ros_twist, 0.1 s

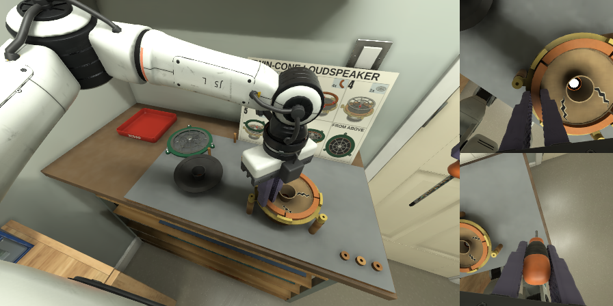R 416 -286 292, 0 0 -100, -48 -88 0, 29. L 384 -6 105, 0 0 -100, 66 -75 0, 14. Base. Head 15 45. Camera 149 21 476, 68 18 -71, 26 -97 0

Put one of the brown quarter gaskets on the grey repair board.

right_twist: {linear: {x: 0.000, y: 0.000, z: 0.000}, angular: {x: 0.00, y: 0.00, z: 0.00}}
right_gripper: {position: 0.019}
left_twist: {linear: {x: -0.044, y: 0.037, z: 0.092}, angular: {x: 0.00, y: -0.01, z: 0.38}}
left_gripper: {position: 0.008}
cmd_vel: {linear: {x: 0.000, y: 0.000}, angular: {z: 0.00}}
head: {pan: 0.00, tilt: 0.00}
